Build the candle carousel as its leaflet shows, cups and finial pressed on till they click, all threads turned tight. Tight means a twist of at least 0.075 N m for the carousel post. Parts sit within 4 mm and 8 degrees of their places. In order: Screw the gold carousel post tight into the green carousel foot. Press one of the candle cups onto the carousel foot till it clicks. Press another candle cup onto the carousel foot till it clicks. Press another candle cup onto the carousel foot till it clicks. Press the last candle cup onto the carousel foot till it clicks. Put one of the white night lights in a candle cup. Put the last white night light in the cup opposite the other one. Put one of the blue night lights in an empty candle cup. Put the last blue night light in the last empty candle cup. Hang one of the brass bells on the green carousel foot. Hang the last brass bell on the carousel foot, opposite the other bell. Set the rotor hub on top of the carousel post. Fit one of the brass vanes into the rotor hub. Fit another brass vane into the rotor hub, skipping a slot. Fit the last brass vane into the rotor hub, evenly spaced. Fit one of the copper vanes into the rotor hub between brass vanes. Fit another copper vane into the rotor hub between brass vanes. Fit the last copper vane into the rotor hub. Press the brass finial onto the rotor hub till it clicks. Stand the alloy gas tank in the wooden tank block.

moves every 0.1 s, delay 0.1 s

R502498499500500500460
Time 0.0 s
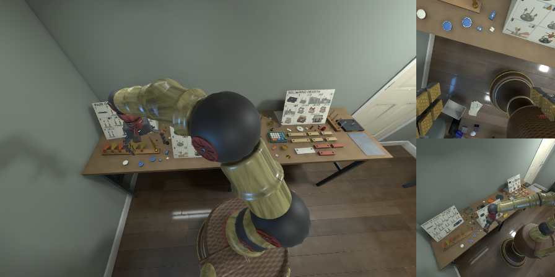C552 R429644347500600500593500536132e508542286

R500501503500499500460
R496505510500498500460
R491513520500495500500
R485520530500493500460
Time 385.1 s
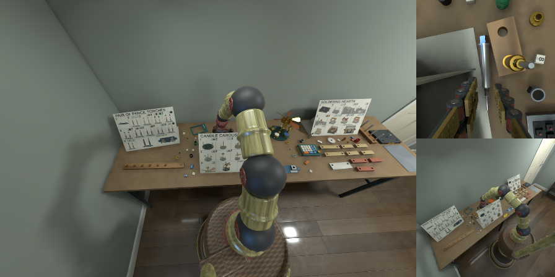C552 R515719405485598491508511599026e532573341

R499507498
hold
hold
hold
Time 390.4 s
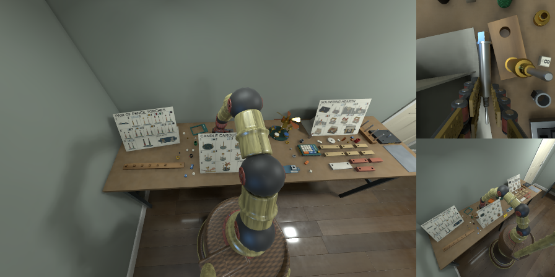C552 R514722404485598491508511599017e531575341

R500476501
R500474500
R500469502
R500465503
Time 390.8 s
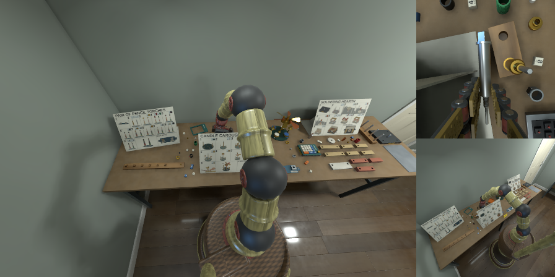C552 R514714404485598491508510599017e531570338

R500461504
R500461503
R499461503
R499462503
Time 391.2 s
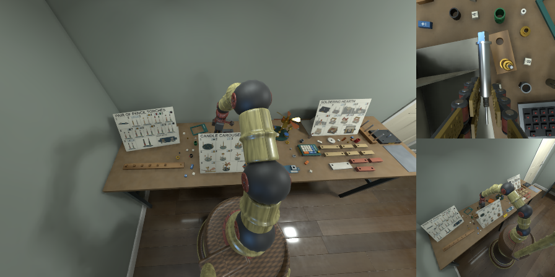C552 R514699406485599491508510599017e532563332

R495464504500499499500
R490468505501499498500
R480476505503497494500
R471485505505494491500
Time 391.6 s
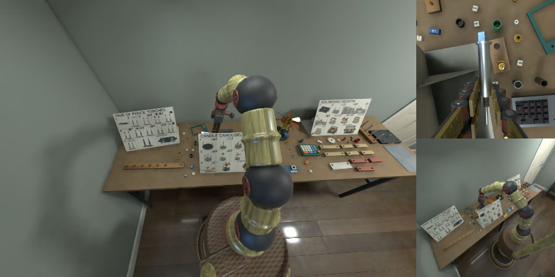C552 R512685408487599492508510599017e531557328

R465491506506493489500
R464495506507493489500
R464495506507493489500
R466496504507493490500
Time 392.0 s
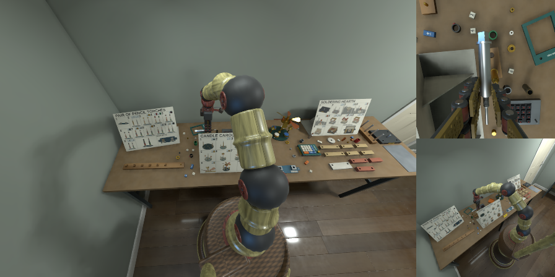C552 R499681411502600499500501600017e522557325

R473499502507492489500
R482503500507492488500
R491503500508492487500
R497501500508492487500
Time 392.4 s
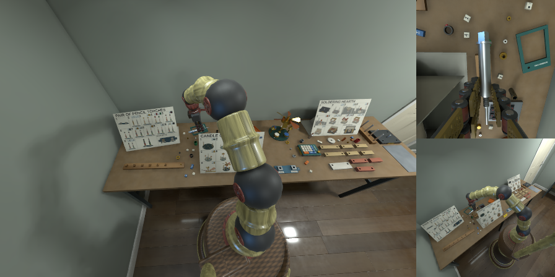C552 R487681413518598509488493599017e512558324

R499500500508491487500
R499501499508491487500
R499502499508491486500
R500502498508492486500
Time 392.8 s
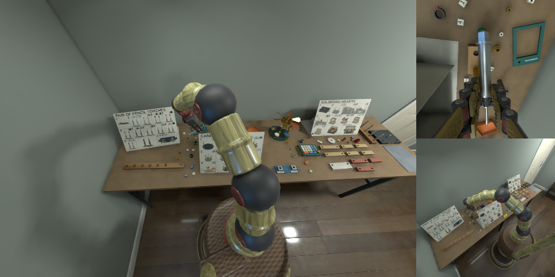C552 R485682413534591523474485595017e505560321

R500502499508492487500
R500502499508491487500
R500502498508491486500
R500502498508492486500
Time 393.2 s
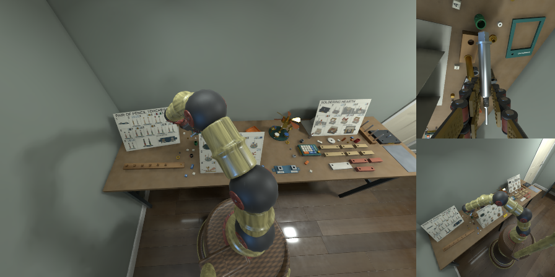C552 R485683413547580538459482589017e499563319

R500502498508492487500
R500503498507491487500
R501502498508491487500
R500502498508492486500
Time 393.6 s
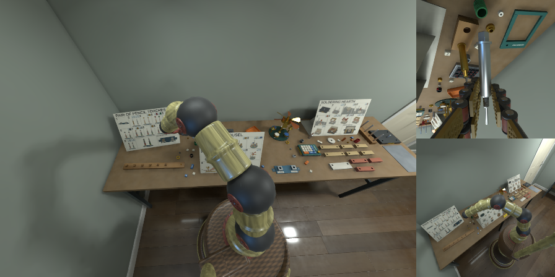C552 R484685413556564552445482582017e494567318

R500502499508492486500
R500503499508491487500
R500503498508491487500
R500502498508491487500
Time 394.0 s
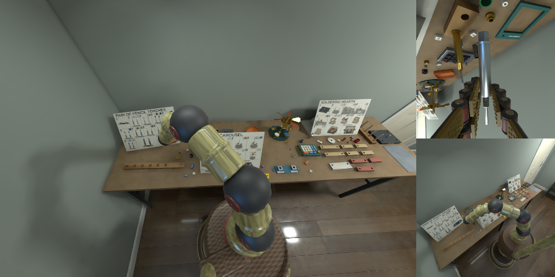C552 R484686412560546565432485572017e488573317

R501502498508492486500
R501502498508492486500
R500502499508492487500
R501503499507492488500
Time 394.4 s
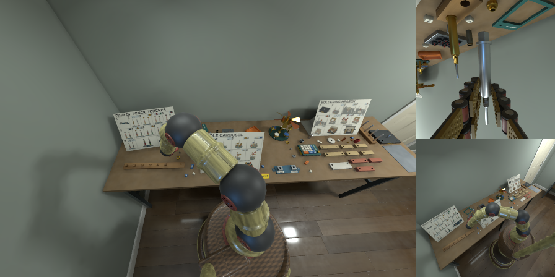C552 R483688412558527577422493562017e483581318

R502502499506493490500
R502503498505495492500
R503507498503497496500
R505513498
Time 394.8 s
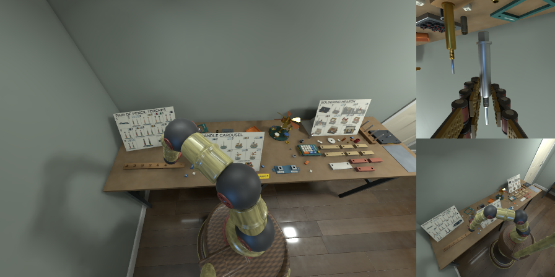C552 R483689412553511584416500554017e480588320

R507516499
R508516500
R509516500
R509514499
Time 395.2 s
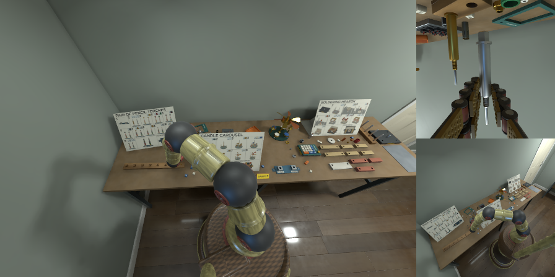C552 R485696412553510584415500553017e479594322

R508512499
R506509499
R504505500
R503503499
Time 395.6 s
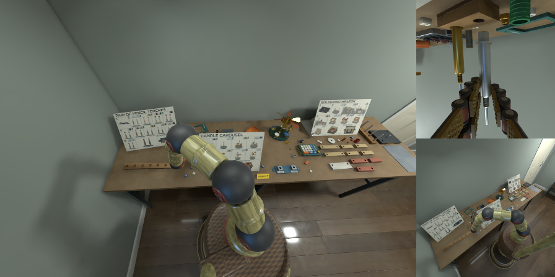C552 R488702412553510584415500553017e479598324

R503501499
hold
hold
hold
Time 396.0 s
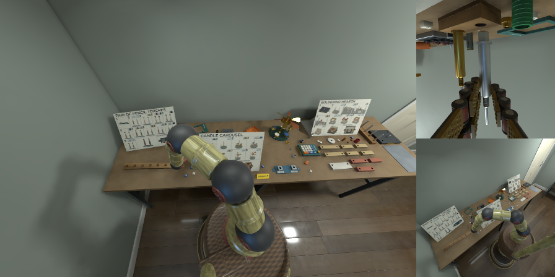C552 R489703412553510584415500553017e479599325

hold
hold
R502499500
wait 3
R502498499
R504500498
R505501498
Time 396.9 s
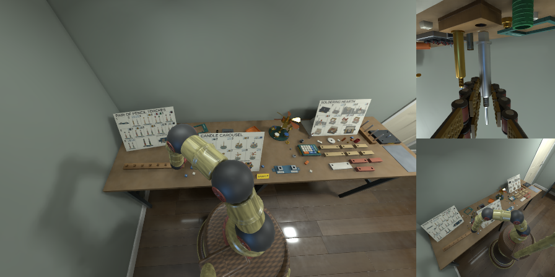C552 R489703412553510584415500553017e479599325

R504502499
R502502500
R501502499
hold
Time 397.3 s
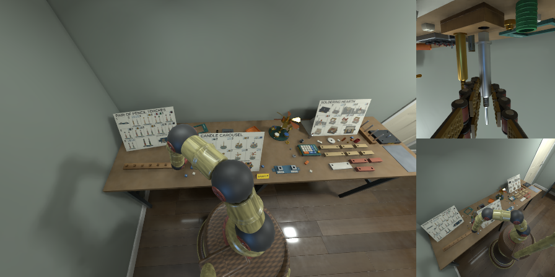C552 R490705411553510584415500553017e479600325

R501500499
hold
R501500500
R501500500
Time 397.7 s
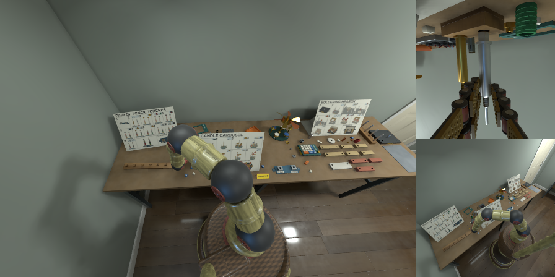C552 R490706411553510584415500553017e479601325

R502501499
R502501499
R501501499
R501502500
